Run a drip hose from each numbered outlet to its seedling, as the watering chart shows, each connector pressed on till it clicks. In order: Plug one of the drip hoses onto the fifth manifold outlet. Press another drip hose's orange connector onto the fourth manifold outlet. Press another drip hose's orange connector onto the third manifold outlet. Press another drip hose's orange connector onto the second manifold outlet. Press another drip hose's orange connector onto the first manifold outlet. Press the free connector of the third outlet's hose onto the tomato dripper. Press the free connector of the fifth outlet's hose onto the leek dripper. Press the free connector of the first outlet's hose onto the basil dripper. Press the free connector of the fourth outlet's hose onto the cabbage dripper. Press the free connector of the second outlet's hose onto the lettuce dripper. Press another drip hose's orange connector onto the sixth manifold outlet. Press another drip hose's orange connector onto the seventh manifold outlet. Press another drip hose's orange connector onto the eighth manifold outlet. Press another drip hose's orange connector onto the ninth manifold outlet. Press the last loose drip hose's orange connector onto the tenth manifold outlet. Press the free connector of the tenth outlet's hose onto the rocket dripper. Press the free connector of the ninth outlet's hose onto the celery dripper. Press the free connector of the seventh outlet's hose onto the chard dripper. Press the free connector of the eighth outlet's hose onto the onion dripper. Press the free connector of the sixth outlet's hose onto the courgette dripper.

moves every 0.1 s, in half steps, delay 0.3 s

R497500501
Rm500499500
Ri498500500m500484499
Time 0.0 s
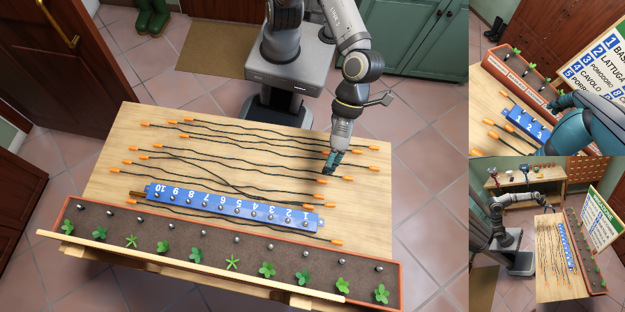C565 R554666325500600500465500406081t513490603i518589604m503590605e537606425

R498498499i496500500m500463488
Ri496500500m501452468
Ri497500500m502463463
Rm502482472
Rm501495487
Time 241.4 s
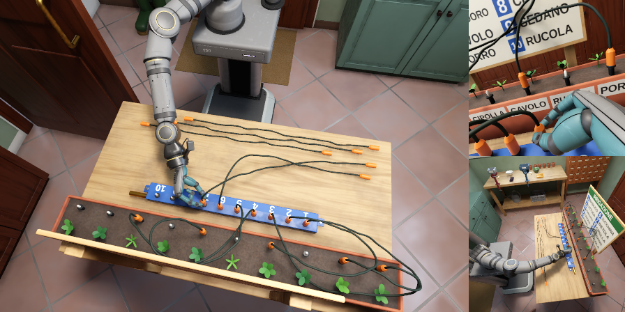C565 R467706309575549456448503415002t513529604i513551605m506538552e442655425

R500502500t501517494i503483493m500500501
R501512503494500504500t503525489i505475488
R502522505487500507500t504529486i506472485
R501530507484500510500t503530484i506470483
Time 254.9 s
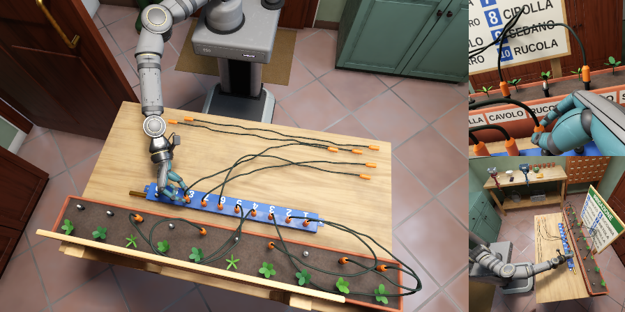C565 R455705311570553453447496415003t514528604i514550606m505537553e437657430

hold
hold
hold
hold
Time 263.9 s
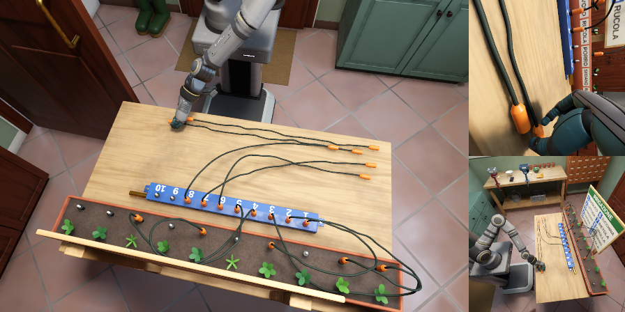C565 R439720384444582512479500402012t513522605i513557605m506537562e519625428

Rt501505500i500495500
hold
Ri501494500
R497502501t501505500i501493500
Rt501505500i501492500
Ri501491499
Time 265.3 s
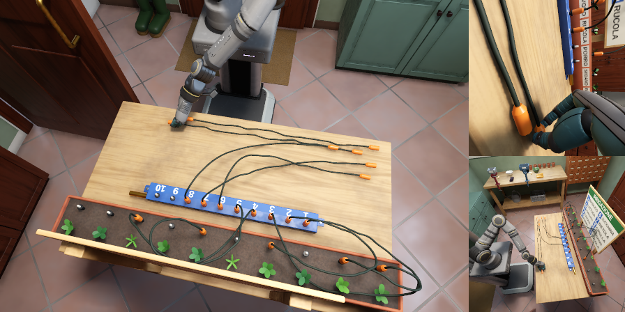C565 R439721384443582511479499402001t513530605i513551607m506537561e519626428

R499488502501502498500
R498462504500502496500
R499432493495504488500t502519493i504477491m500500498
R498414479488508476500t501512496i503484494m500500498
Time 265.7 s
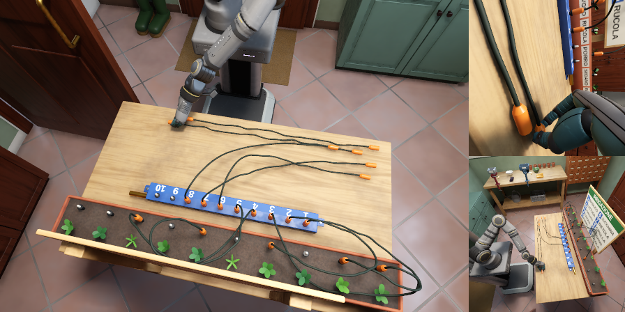C565 R439721384444582512479499402001t513530604i513550606m506537557e519626427

R497414462481510468500t501510497i502486496m500500498
R496420451479512462500t501511496m500500498
R495428444477512461500t501512496
R494434441477514461500m500501498
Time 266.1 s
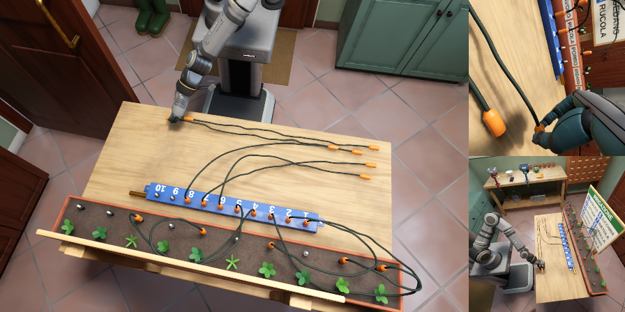C565 R439710382451587510475497403002t513529605i514550607m506537555e514615432

R495438439475514460500t502514496i503486495
R497442436475512460500t502516495i503483494
R498448434475512460500t503518494i503481493
R497454431475512460500t503520492i502480491
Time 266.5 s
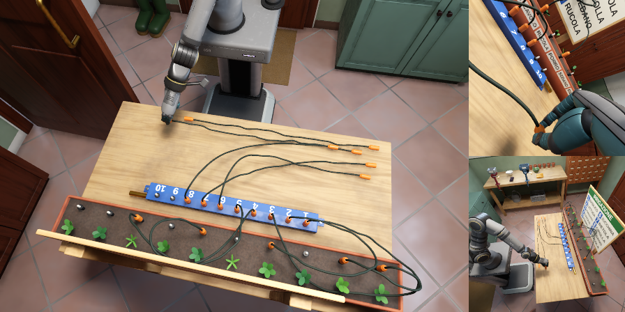C565 R440698372473596501467491406002t512529605i513550607m506538553e495600440

R498462429475512460500t504522491i503478490
R500470426475512460500t504524490i502476489
R501480424476512459500
R502486422476514459500t506523490
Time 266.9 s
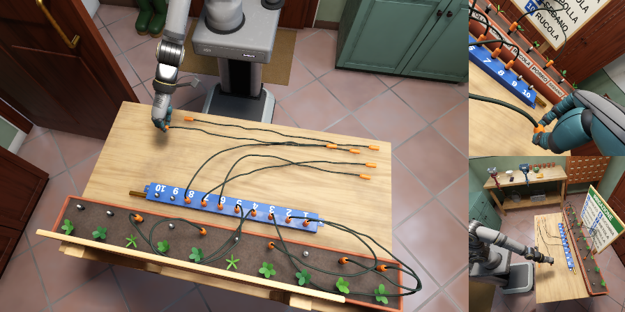C565 R440690361495599488457487411002t512529605i516549607m506538552e478596445

R501492420474514458500
R502498418474514458500
R503504416474512458500
R503508416476512459500
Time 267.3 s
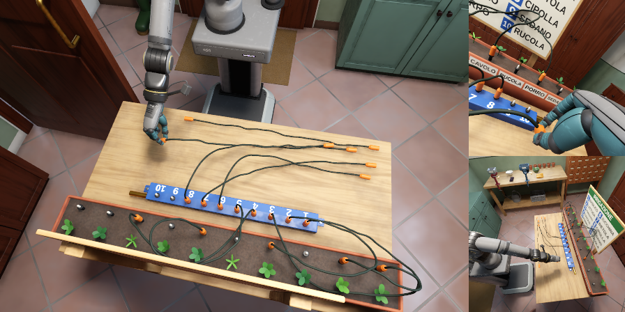C565 R441686347516595474447486416002t512529605i513549606m506538552e464600444

R502512418475514460500
R503516419475514460500
R506528422474514459500
R505544428476512459500
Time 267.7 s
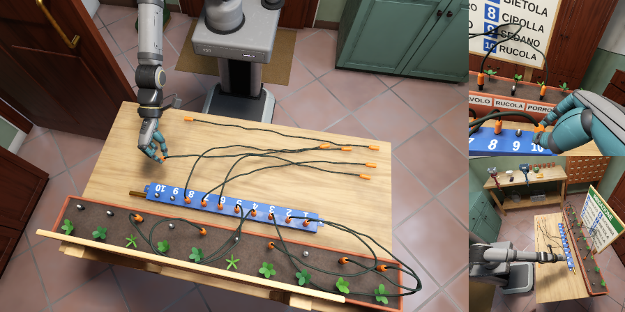C565 R442685332536584460438489422002t513529605i513549607m506538552e452609440

R503560441479512462500
R500576460483510471500
R503570477488508480500
R503548490
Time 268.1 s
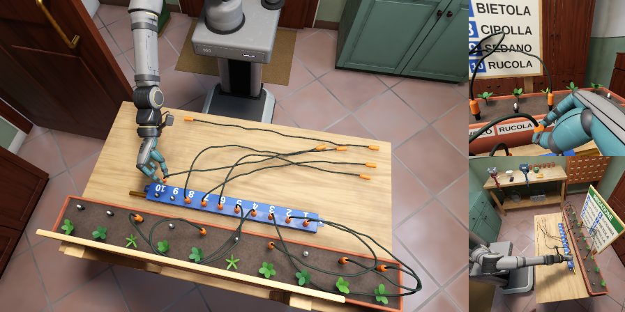C565 R443689318550567445430494429002t513529605i513549607m506538552e443623434

R504522497t504520492i504479491
Rt503513496i502485495
Rt503511496i502488496
Rt503513496
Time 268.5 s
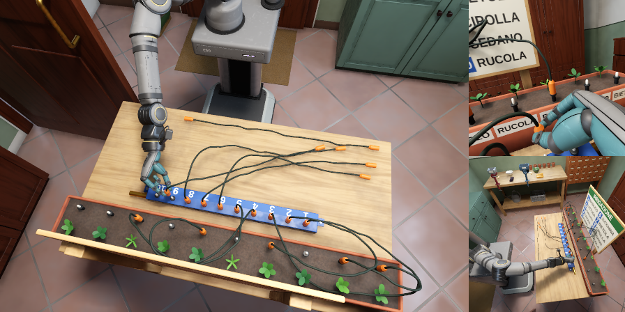C565 R443698314554558439427497432002t513529605i513550607m506538552e438638431

hold
Rt502513496
R503500499
hold
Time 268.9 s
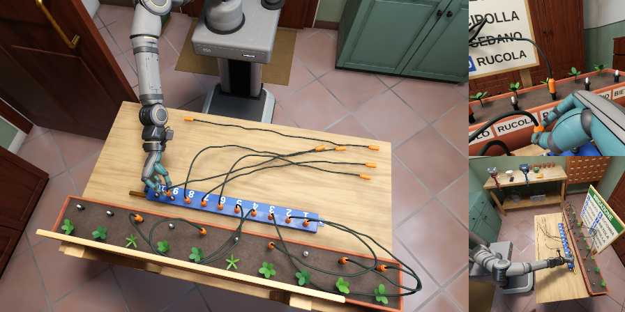C565 R443699314554558439427497432003t514529605i513550607m506538552e438639431

hold
hold
hold
hold
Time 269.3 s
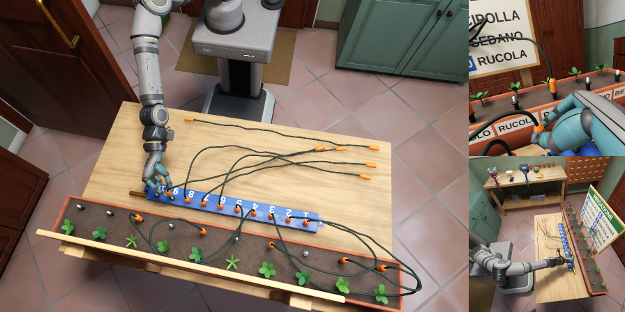C565 R443699314554558439427497432003t514529605i513550607m506538552e438639431

hold
R499512502488498492500
R497522505477498484500
R493530505479498485500t501514495i502486495
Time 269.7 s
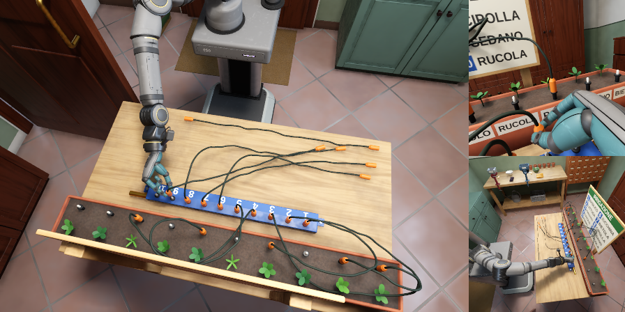C565 R443699314554558439427497432003t514529605i513550607m506538552e438639431

R492530503487500491500t501516494i503484494
R497528501t501518493i503482493
R500524500t501513496i502487496
R500514500
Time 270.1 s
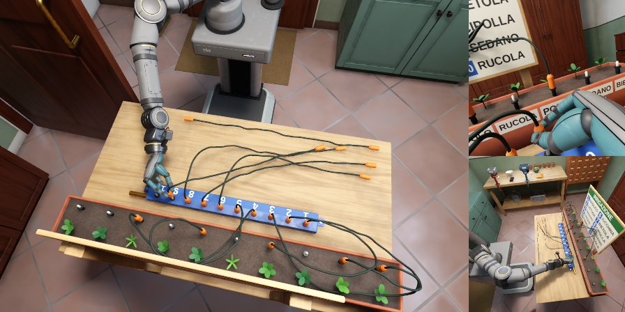C565 R443703314559548435427496432003t514529605i513550606m506538552e433650435

hold
hold
hold
Rt502515495i503485495
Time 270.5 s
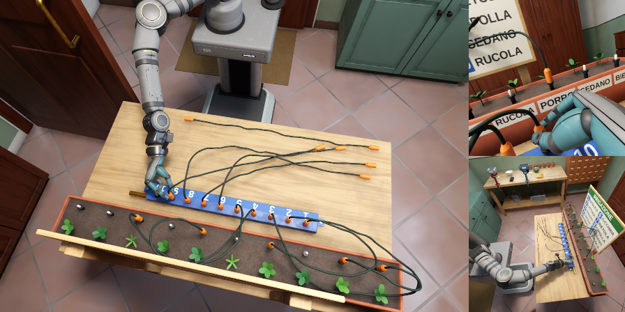C565 R443706314559546434427495432003t513529605i513550607m506538552e432656436

Rt502517494i503483494
Rt502519492i503480492
Rt501513496i501487496
hold
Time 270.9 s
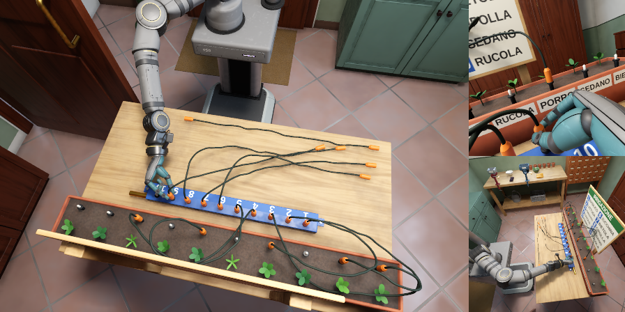C565 R443707314559546434427495432002t514529605i514550607m506538552e432656436

Rt501515495i497485494
Rt502517494i501482493
Rt502513496i502486495
Ri501487496
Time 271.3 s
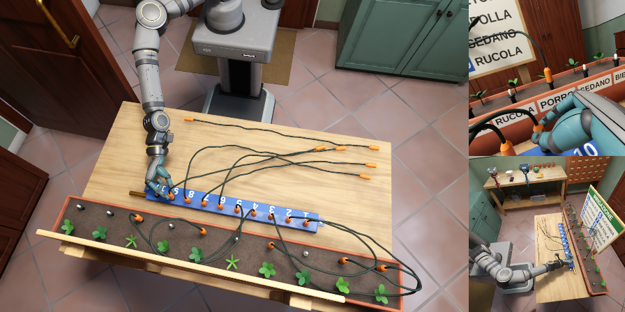C565 R443707314559546434427496432002t514529605i514550607m506538552e432656436

R500502500498500499500t502514495i502485495
R501512503494500504500t502518493i503482493
R500522504490500511500t502519493i503480492
R502530505489500512500t502522491i503476490
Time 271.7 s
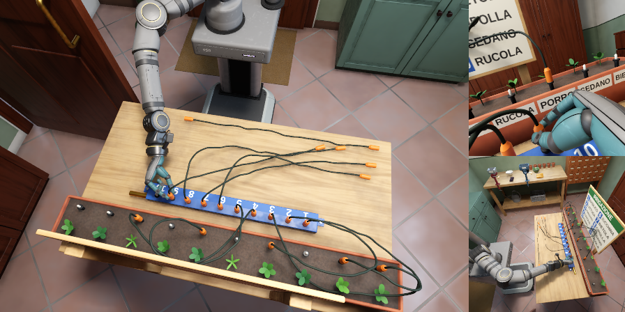C565 R443707314559546434427495432002t514529605i513550607m506538552e432656436

R503532504489500512500t501526489i500473487e502536505
R502528501t501528486i500470484e504528502
Rt500529485i505466481
R504512497507500495500t500531483i507463478
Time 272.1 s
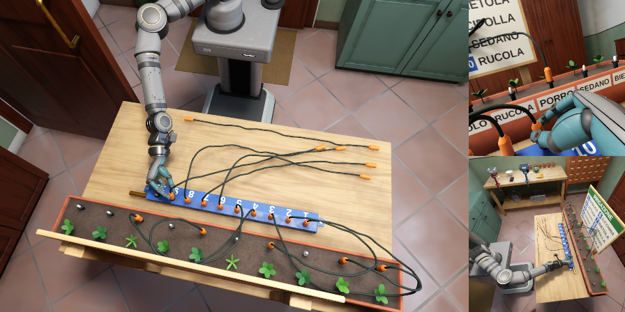C565 R443709315556545431427488432002t517530605i517550607m506538552e431661437

R501500498513500488500t499529484
R501498498513500488500i507463478
R501500498
hold
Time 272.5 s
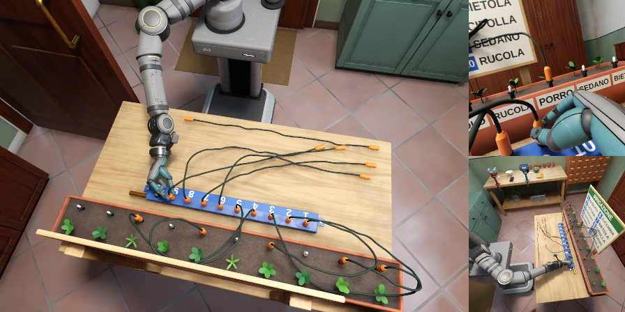C565 R443710315556545430427486433000t518532604i514551607m506538552e432663437

hold
hold
Rt501524489i505471486
Rt500509497i501489497
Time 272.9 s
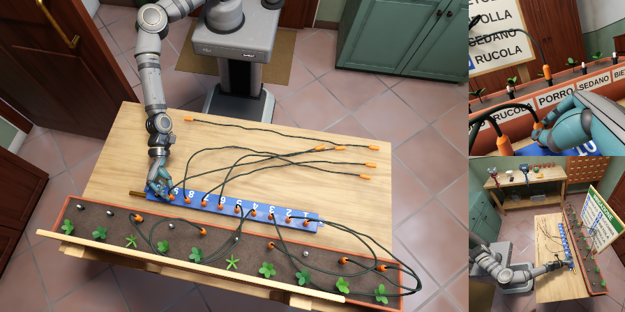C565 R443709314557545432427492433000t516531604i513550607m506538552e432660436

R499502502t500499500i500501500
Rt500499500i500501500
Rt500498500i500501500
R500502500t500498500i500501500
Rt499495500i499505499m500500501
Rt498492500i500507498m500497503
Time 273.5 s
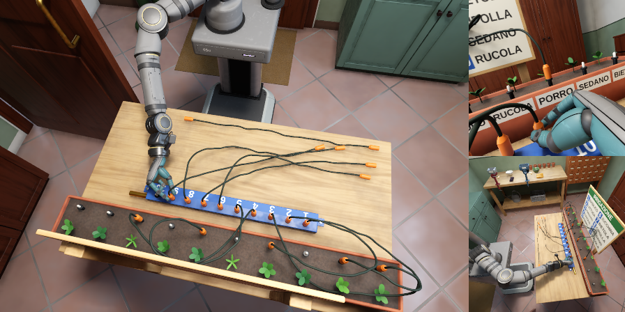C565 R443709315558545432427492432003t517529605i513553607m506538552e432660436

Rt497494500i500504498m500499505
Rt497497500i500501499m500499507
Rm499501506
Ri500499500m499500505
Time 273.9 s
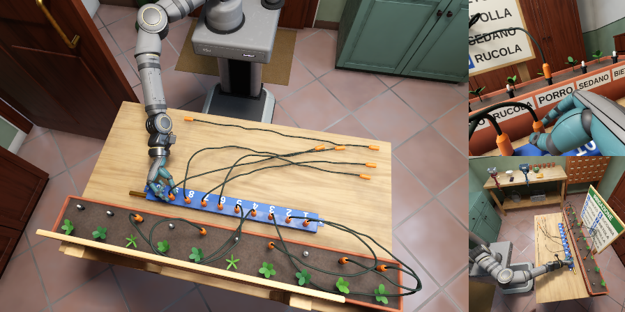C565 R443710315558546432427492432009t516525605i513556606m506538553e432660436

R499498502i500499500m500500502
Rm500500502
R495496504502498501500
R478484516
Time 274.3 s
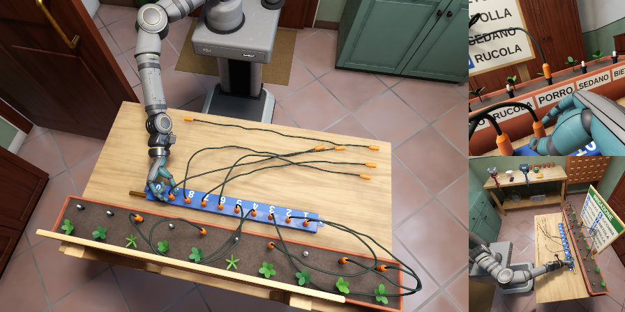C565 R443710315558546432427492432013t513522605i513558605m505537560e432660436

R459466531502498505500
R451442538507496513500
R454424537513494522500
R471416535519492530500
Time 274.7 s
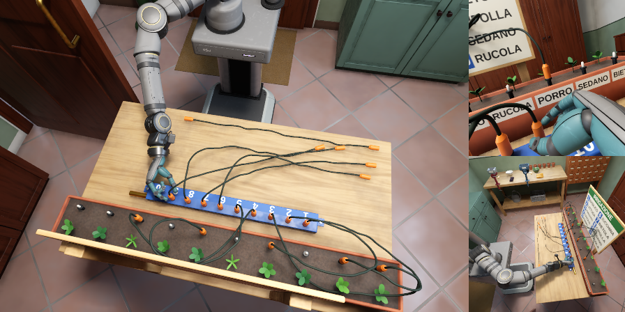C565 R442709316558546433427492432012t513522605i513557605m505537562e431660437

R488416537522490536500
R503424547524490537500
R512434556525490540500
R520448562525490540500
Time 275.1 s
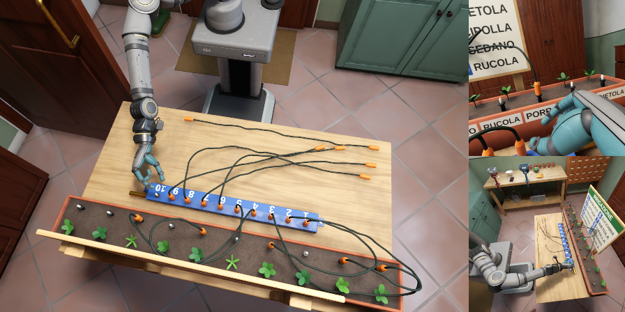C565 R434698322554556437430488429012t513522605i513557605m505537562e428644442

R525460565525488540500
R530472565525488540500
R531480563525488540500
R533488562526488541500
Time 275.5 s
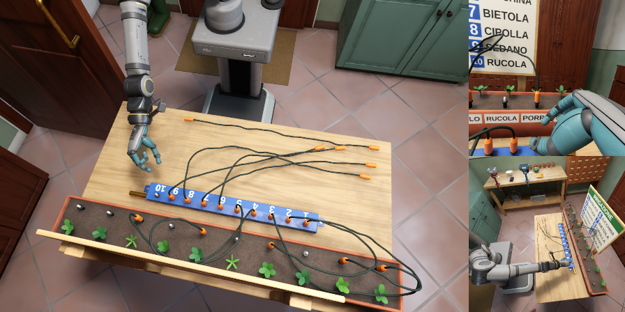C565 R435687331542575449438483423012t513522605i513557605m505537562e437620444

R534494560526490541500
R535498558525490540500
R536502557525490540500
R533506555524488537500
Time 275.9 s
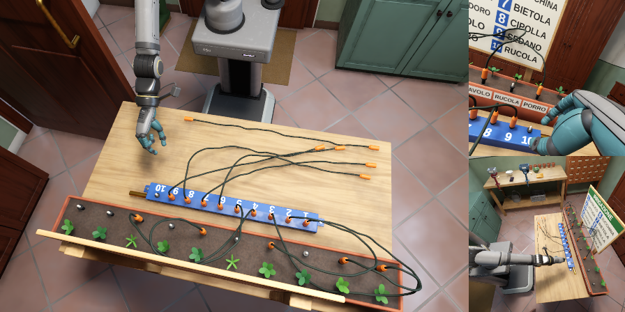C565 R440684343526589463448481417012t513522605i513557605m505537562e452604447

R530510551524490537500
R527516552523490534500
R527518552521490533500
R526524558520490535500
